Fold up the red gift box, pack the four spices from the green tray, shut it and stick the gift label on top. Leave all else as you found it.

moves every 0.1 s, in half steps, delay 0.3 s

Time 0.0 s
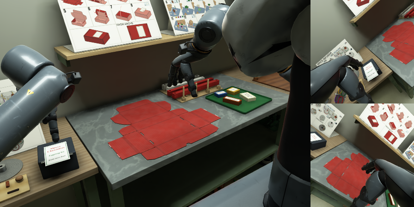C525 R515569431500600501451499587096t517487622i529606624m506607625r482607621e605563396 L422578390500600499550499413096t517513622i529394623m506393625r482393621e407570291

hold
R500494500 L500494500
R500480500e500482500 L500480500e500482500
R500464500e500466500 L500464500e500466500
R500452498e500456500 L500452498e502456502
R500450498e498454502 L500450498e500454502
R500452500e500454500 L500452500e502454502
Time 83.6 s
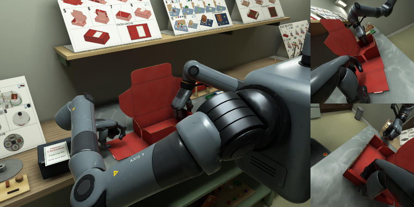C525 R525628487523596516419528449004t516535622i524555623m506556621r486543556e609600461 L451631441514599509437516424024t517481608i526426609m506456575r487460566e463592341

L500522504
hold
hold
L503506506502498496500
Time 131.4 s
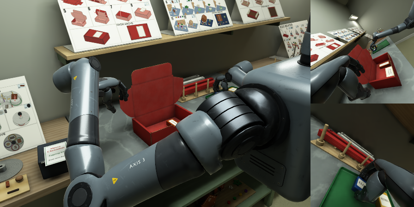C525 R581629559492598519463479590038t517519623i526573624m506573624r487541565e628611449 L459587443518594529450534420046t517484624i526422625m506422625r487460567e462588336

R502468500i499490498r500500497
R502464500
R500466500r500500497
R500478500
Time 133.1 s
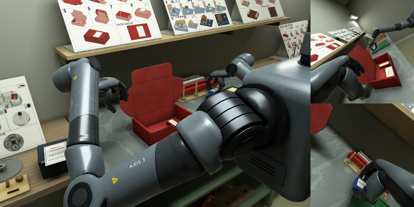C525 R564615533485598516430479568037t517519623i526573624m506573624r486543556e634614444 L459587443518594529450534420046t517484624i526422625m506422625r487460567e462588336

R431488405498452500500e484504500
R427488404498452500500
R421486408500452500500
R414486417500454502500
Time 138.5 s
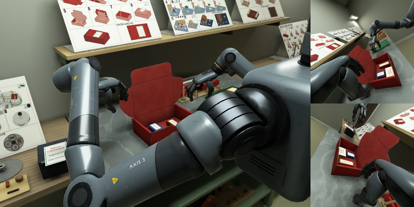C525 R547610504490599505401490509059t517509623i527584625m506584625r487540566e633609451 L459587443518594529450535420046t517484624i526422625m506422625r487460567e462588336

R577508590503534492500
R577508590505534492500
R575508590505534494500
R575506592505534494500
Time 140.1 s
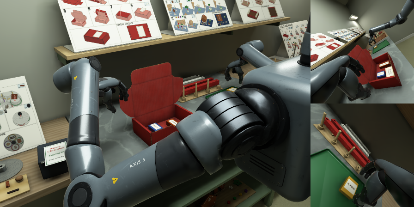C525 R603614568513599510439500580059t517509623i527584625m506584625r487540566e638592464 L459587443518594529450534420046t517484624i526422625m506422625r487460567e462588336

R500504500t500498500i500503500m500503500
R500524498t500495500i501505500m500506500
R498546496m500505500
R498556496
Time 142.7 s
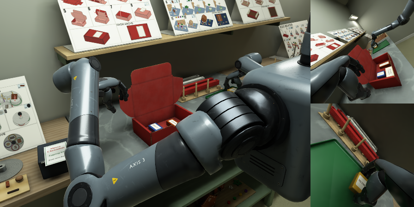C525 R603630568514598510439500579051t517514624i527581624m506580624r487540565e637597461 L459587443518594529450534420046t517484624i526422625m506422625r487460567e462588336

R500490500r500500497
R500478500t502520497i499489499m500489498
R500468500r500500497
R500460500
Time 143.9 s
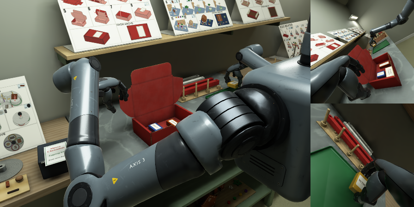C525 R603620568514598510439500579050t516514624i527580625m506580625r487542557e638594463 L459587443518594529450534420046t517484624i526422625m506422625r487460567e462588336

R435490427500474500500
R424488414500470502500
R421488410500468502500e501532472
R419490407498466500500
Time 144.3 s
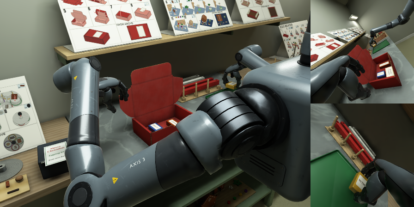C525 R595618559513598512430500572050t516514624i527580625m506580625r487542557e640598459 L459587443518594529450534420046t517484624i526422625m506422625r487460567e462588336

R419490409498466500500
R421488410498466500500
R421488410498466502500
R419488407498466502500
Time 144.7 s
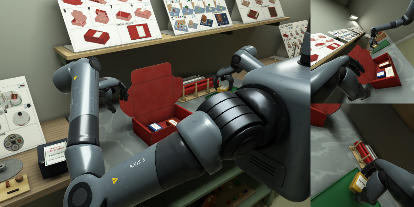C525 R577616540509598515415500553050t516514624i527580625m506580625r487542557e640604454 L459587443518594529450534420046t517484624i526422625m506422625r487460567e462588336

R419488407500466500500
R417488409500466500500
R416488411498466500500
R418488411498466500500
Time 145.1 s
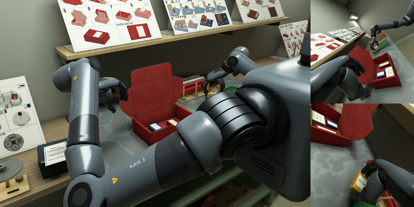C525 R560614520505598517405500530050t516514624i527580625m506580625r487542557e637606452 L459587443518594529450534420046t517484624i526422625m506422625r487460567e462588336

R418488413498468502500
R416488415500468502500
R414488415500466500500e445500509
R414488419500466500500e439498508
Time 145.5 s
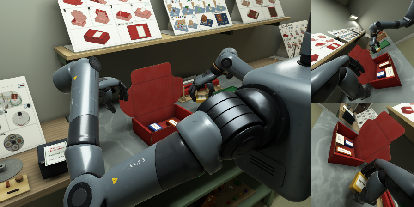C525 R541611502501598518400500506050t516514624i527580625m506580625r487542557e631607454 L459587443518594529450534420046t517484624i526422625m506422625r487460567e462588336

R411490421498466502500
R411492421498464502500t503521497r500501500
R411494421500464500500
R410498421500462500500
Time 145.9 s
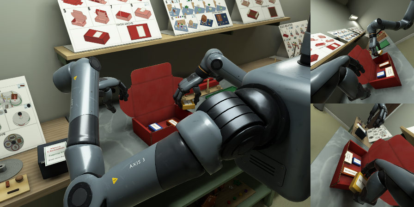C525 R522609484497598517402500480050t516514624i527580625m506580625r487542557e618606456 L459587443518594529450534420046t517484624i526422625m506422625r487460567e462588336

R424514432500464502500
R445536452500470502500
R469552473500480502500
R489558489498490502500
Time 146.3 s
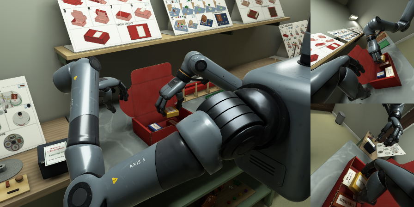C525 R501611466492598515413501451050t517514624i527580625m506579625r486543557e603602457 L459588443518594529450534420046t517484624i526422625m506422625r487460567e462588336

R500554498
R502546500
R500532500
hold
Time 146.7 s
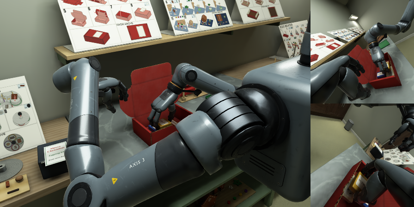C525 R498621464491599514416500445050t517514624i527580625m506579625r486543557e602605455 L459587443518594529450534420046t517484624i526422625m506422625r487460567e462588336

R502502500
R502500500
hold
hold
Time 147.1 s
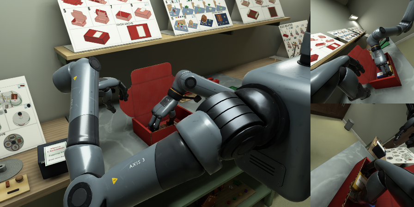C525 R498626464490599514416500445050t517514624i527580625m506579625r486543557e603606454 L459587443518594529450534420046t517484624i526422625m506422625r487460567e462588336

hold
R502500502
hold
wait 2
Rt500510499i500495500m500495499
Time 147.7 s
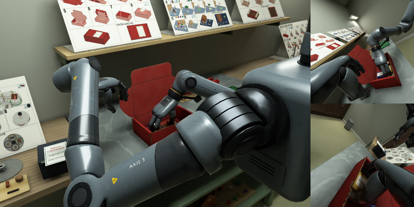C525 R499626464490599514416500446050t517513624i527580625m506580625r486543557e603606454 L459587443518594529450534420046t517484624i526422625m506422625r487460567e462588336

R500498500t501500500i500499500m500499500
Rt500499500i500501500m500501500
Rt500499500i500502500m500502500
Rt500499500i500502500m500503500
Rt500498500i500503500m500503500
Rt500494500i500505500m500505500r500499504
Rt499496500i500504500r500498506
Rr500497507
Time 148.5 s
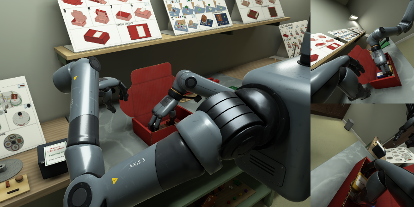C525 R499626464490599514416500446056t518511624i527583625m506583625r486543557e603606454 L459587443518594529450534420046t517484624i526422625m506422625r487460567e462588336

Rr500498506
hold
R500496500
R500486500r500500501
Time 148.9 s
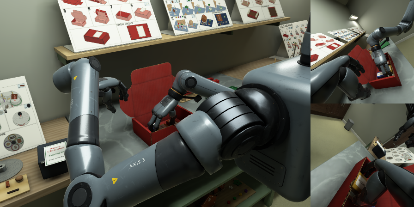C525 R498626464490599514416500446064t517507624i527587625m506586625r487540564e603606454 L459587443518594529450534420046t517484624i526422625m506422625r487460567e462588336

R500470500
R502452500e487490507
R502436500
R506432503498508504500
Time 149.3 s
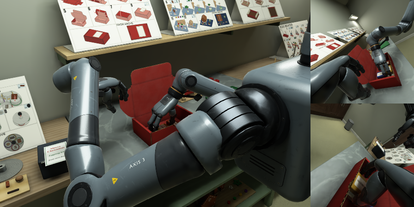C525 R498622464490599514416500446064t517506624i527587625m506587625r487540566e602605455 L459587443518594529450534420046t517484624i526422625m506422625r487460567e462588336

R517440512493520509500
R532460521488532515500
R547478529484542518500
R555486534482546520500
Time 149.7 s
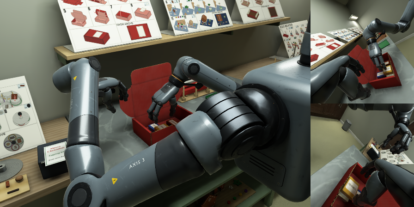C525 R500609465488598513413495452064t517506624i527587625m506587625r487540566e602603456 L459588443518594529450535420046t517484624i526422625m506422625r487460567e462588336

R557490536482546520500
R557490534482546522500e554544445
R555490534482548522500
R544492526486538517500
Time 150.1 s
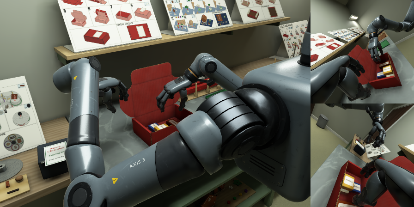C525 R511605472476597506404477484064t517506624i527587625m506587625r487540566e615612449 L459587443518594529450535420046t517484624i526422625m506422625r487460567e462588336

R521498512
R504500502498504500500
hold
hold
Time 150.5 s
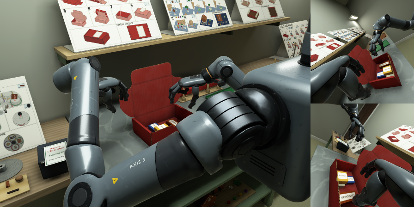C525 R520603477465594505407465511064t517506624i527587625m506587625r487540566e622618440 L459587443518594529450535420046t517484624i526422625m506422625r487460567e462588336

R494480501498508500500t500504500i500495500m500495500
R487460505498516500500
R481452504496518500500t500504500i500495500m500495500
R481452504496520498500t500504500i500495500m500495500
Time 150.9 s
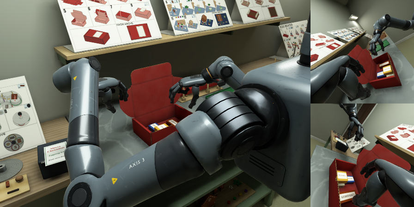C525 R519602477466594504407466514063t517507624i527586625m506586625r487540566e621618440 L459587443518594529450534420046t517484624i526422625m506422625r487460567e462588336

R483452506496520498500t500504500i500495500m500495500
R485452507498520498500t500504500i500495500m500495500
R485452505498520498500t500504500i500495500m500494500
R483452504496520500500t500504500i500495500m500494500
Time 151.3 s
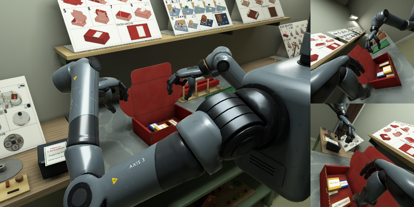C525 R515591478468595506410468529051t517512624i526579625m506579625r487540566e613615445 L459587443518594529450534420046t517484624i526422625m506422625r487460567e462588336

R483452506496520500500t500504500i500495500m500494500
R483452508498520498500t500504500i500495500m500494500
R483452506498520498500t500504500i500495500m500494500
R481454506496520500500t500505500i500495500m500494500
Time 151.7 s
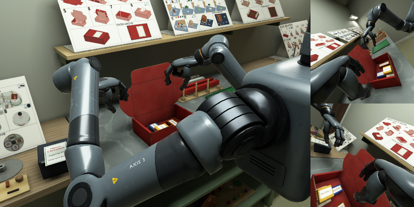C525 R512581480470595508415470543040t517517624i526573625m506572625r487540566e604610450 L459587443518594529450534420046t517484624i526422625m506422625r487460567e462588336

R479456510496520500500t500505500i500495500m500494500
R478460514496520498500t500505500i500495500m500494500e467458527
R476462518496522498500t500505500i499495500m500494500e476450534
R476464520496522498500t500505500i499495500m500494500e473452527
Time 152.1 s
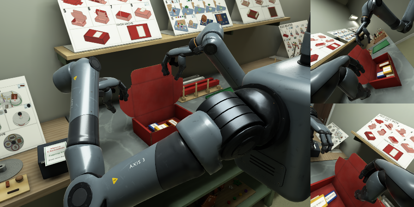C525 R508571482473596510422472556028t517522624i525567625m506565625r487540566e595603454 L459587443518594529450534420046t517484624i526422625m506422625r487460567e462588336

R476468522496522498500t500506500i499494500m500494500
R474472523496522498500t500506500i499494500m500494500
R471478525498520500500t500506500i499494500m500494500
R471484525498520500500t500506500i499494500e480460514
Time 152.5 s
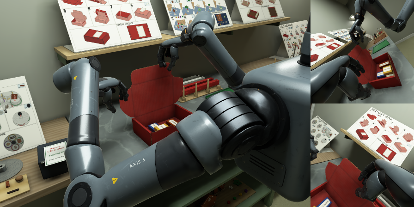C525 R503563486476597511432476570015t517527624i525561625m506557625r487540566e588592460 L459587443518594529450534420046t517484624i526422625m506422625r487460567e462588336

R473502525496520498500t500506500i499494500e494464518
R479518524496518498500t500506500e497480510
R488518515498510500500t500506499
Rt500506499i500499499
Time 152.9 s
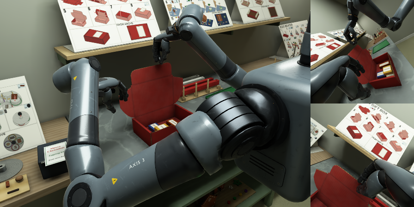C525 R497560492480597511444479580002t517535624i524554625m506552625r487540566e583584462 L459587443518594529450534420046t517484624i526422625m506422625r487460567e462588336

Rt500505498i500497498m500497498
Rt502515494i499491496m500492495r500501498
Rt502519492i499489495m500490494r500500497
Rt501510497i499493498m500496498r500500497
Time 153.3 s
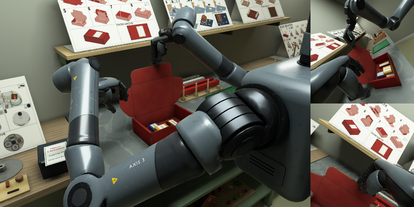C525 R495563494480597511447480583000t517540623i524552625m506551625r487540566e583583463 L459587443518594529450534420046t517484624i526422625m506422625r487460567e462588336

R498500502t501501500i500498500m500500501r500500497
R491498505t500499500i500499500m500501501r500500497
R489504505r500500497
R496514504t500501499r500501498
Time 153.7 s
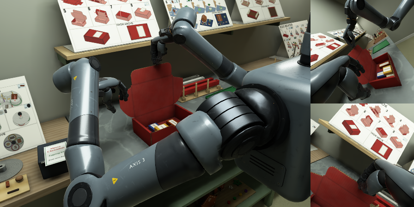C525 R495563494480597511447480583000t517541623i524551625m506549624r487540563e583583463 L459587443518594529450534420046t517484624i526422625m506422625r487460567e462588336

R500516500
Rr500501500
Rt501503500i500498499r500500501
R500508502
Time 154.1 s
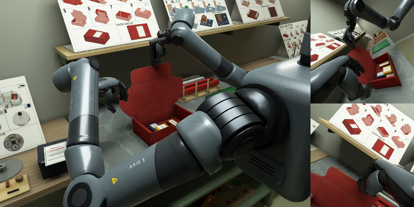C525 R494564494480597512447479582000t517540623i524552625m506549624r487541560e583584462 L459587443518594529450535420046t517484624i526422625m506422625r487460567e462588336

hold
R500504502
R500498502t500502499i500497499
R497492506
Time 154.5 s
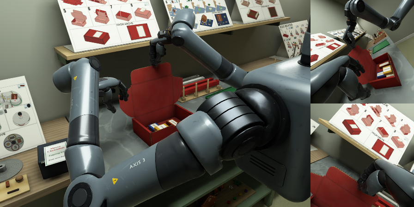C525 R494564494480597512447479582000t517540623i524552625m506549624r487541561e583584462 L459587443518594529450535420046t517484624i526422625m506422625r487460567e462588336

R493488513
R493494513
R497510506
R500514500
hold
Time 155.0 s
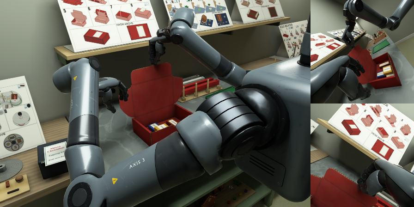C525 R493563496480597511447480583000t517540623i524551625m506549624r487541561e582582463 L459587443518594529450534420046t517484624i526422625m506422625r487460567e462588336

R500510500t502514495i499491496m500493496r500500501
Rt504526487i499484492m500487492r500501500
Rt505530484i499482491m500486491r500501497
Rt503521489i499486494m500490494r500500497
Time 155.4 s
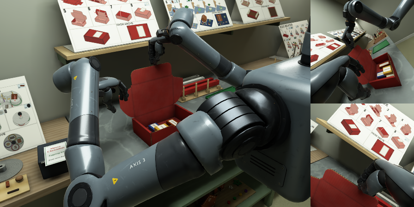C525 R493563496480597512447479582000t517541622i524552625m506550624r487541561e582582462 L459587443518594529450535420046t517484624i526422625m506422625r487460567e462588336

Rt504522488i499483493m500488493r500501497
R500508502t505529483i498479490m500485490r500501498
R500512502i498478490r500501498
hold
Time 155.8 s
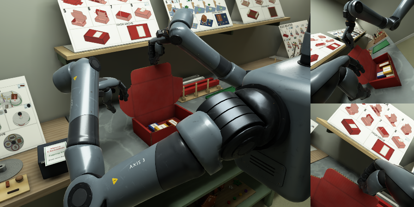C525 R493564496480597512447479582000t516545621i524552625m506548623r487542558e582583462 L459587443518594529450535420046t517484624i526422625m506422625r487460567e462588336

hold
R500516502
R500518502
R500520502
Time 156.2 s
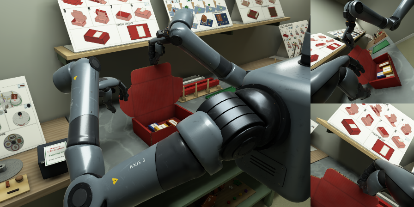C525 R493564496479597512447479582000t516546621i524551625m506548623r486543556e582583462 L459587443518594529450535420046t517484624i526422625m506422625r487460567e462588336

hold
hold
R500518504
R502516500500502498500
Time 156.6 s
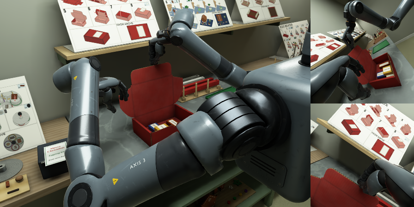C525 R493564496479597512447478582000t516546621i524551625m506548623r486543556e583583462 L459587443518594529450535420046t517484624i526422625m506422625r487460567e462588336

R512516481502502500500
R524518464504500502500
R524522466508500503500
R517524476510502505500
R512530485512502505500
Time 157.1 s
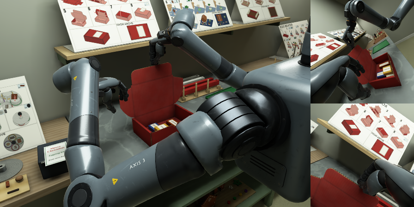C525 R495564493478597514448476582000t516546621i524551625m506548623r486543556e584586462 L459587443518594529450535420046t517484624i526422625m506422625r487460567e462588336

R509536487513500507500
R509546487515500508500
R509556487515500510500t506528484
R507566491517500510500m500484491
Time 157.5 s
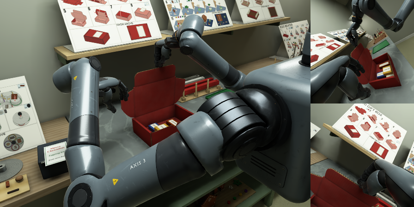C525 R498565487472593523450465579000t516546621i524551625m506548623r486543556e590592460 L459587443518594530450535420046t517484624i526422625m506422625r487460567e462588336

R505560494521500512500
R507550493523500514500t505527486i498481491m500486492e562534488
R509546491524500517500t504522489i499483493m500489494e562530488
R507546493524500517500t504518492i499486494m500492495r500500501e558530484
